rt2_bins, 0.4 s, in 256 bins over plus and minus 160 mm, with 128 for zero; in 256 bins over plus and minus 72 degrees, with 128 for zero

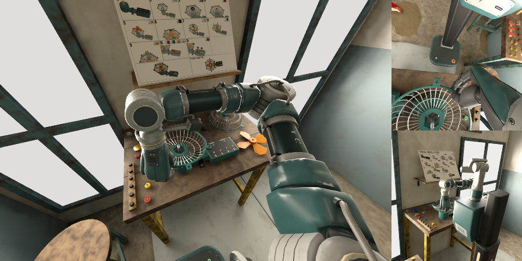R 323 -37 137, 45 -26 -85, -76 38 -52, 0, tips 15 39 124, 24 54 125, 6 53 124, -10 42 56, -22 42 51. Base. Head -21 43. Camera 70 -32 498, 71 -26 -66, -36 -93 -2

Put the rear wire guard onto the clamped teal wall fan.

0 128 128 125 128 128 128 255 128 128 128 128 128 128 128 128 128 128 128 128 128 128 128 128 128 128 128 128
